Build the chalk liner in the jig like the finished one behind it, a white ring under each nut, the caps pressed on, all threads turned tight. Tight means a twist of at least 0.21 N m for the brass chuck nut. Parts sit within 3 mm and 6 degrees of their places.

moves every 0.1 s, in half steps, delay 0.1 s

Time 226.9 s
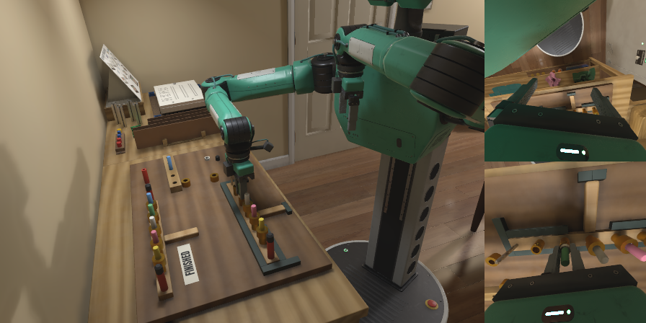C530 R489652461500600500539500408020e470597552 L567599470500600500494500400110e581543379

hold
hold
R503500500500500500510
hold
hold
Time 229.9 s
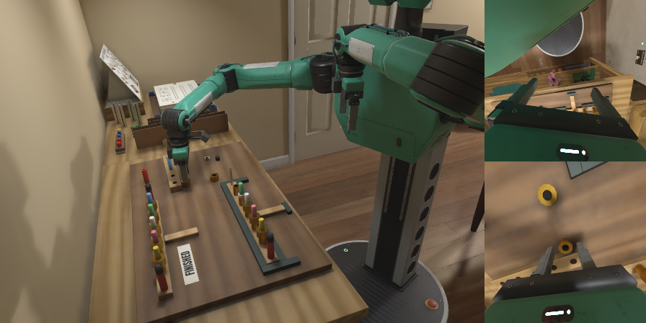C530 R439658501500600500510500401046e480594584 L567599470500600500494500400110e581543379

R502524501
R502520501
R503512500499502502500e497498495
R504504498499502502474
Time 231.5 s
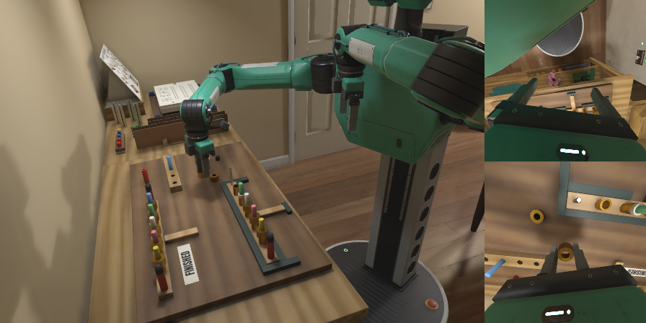C530 R460644484500600499563500423030e476591576 L567599470500600500494500400110e581543379

R591446430500416500500e479478428
R589454433500424500500
R586464436500438500500
R569478448500454500500
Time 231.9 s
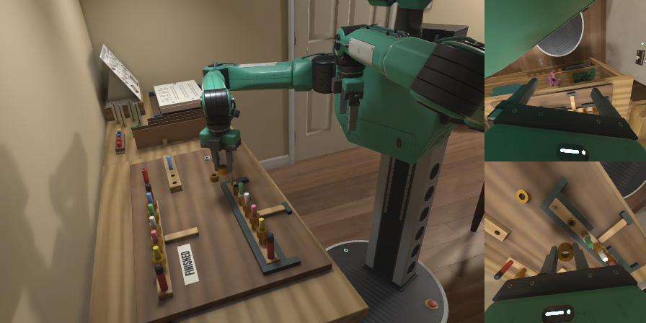C530 R479633469500600500596500474030e471587561 L567599470500600500494500400110e581544379

R545500467500470500500
R523508485500486500500
hold
hold
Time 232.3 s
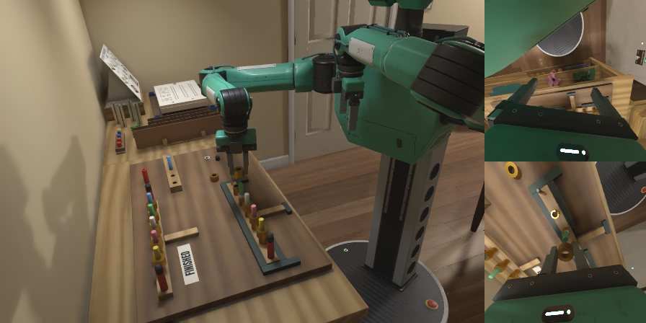C530 R489632460500600500600500498030e469587550 L567599470500600500494500400110e581543379

R503498500500500500500
hold
hold
hold
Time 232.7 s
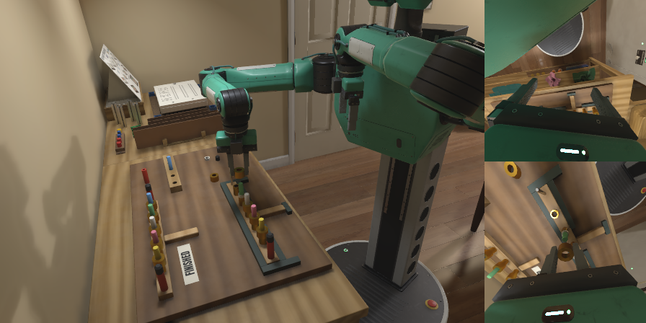C530 R489632460500600500600500499030e469587550 L567599470500600500494500400110e581543379

hold
hold
R502512507500498500500
R503528513500496500500
R504536511500496500500
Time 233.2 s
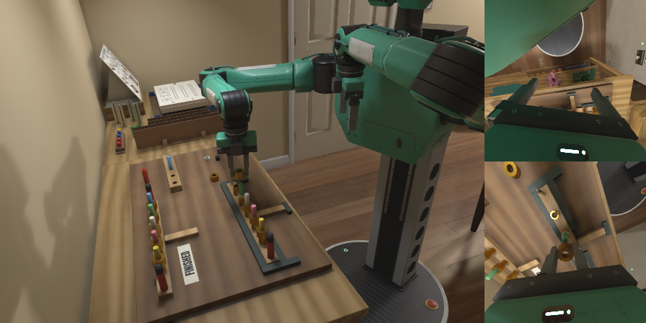C530 R489634461500600500600500499030e469588551 L567599470500600500494500400110e581543379

R503536505500496500500
R502532501500496500500
R503526500
R503520500499496502500
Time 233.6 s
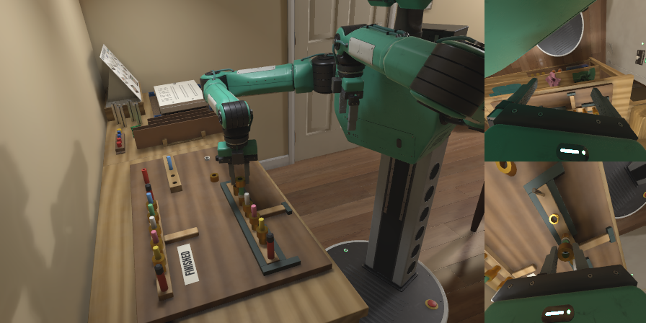C530 R489642462500600500600500502030e470591553 L567599470500600500494500400110e581543379

R503518500
R503520500500496500500
R503524500
R501524498500498500500
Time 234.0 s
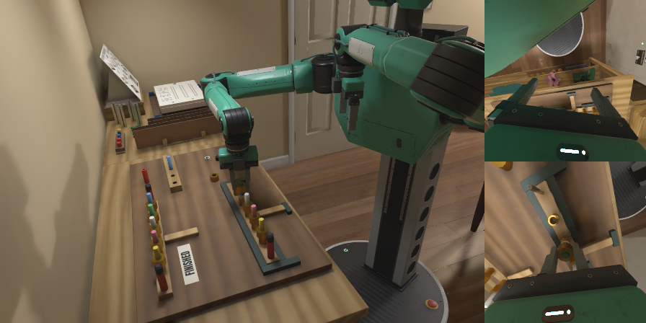C530 R489647462500600500600500505030e470594553 L567599470500600500494500400110e581543379

R501520498
R503514500
R504510501
R503506500
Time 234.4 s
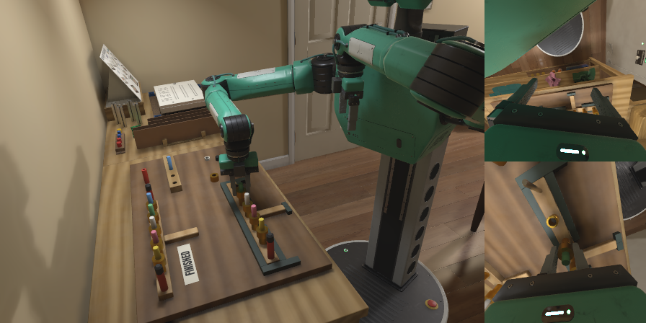C530 R489651462500600500600500506030e470596553 L567599470500600500494500400110e581543379

R503506500
hold
hold
hold
R504500498500550500500
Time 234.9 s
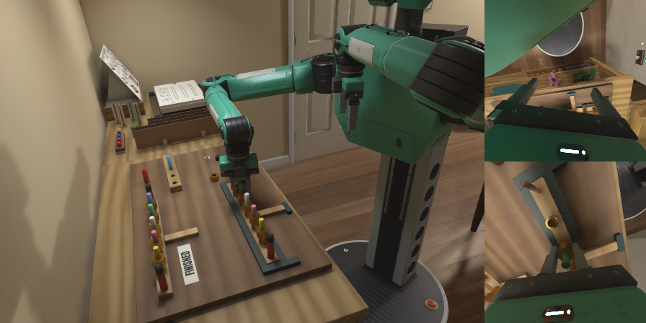C530 R489653463500600500600500506030e471597554 L567599470500600500494500400110e581543379

R507500498500600500500e500506497
R505500497500618500500
R505500497498620499500
R507500495497620500500
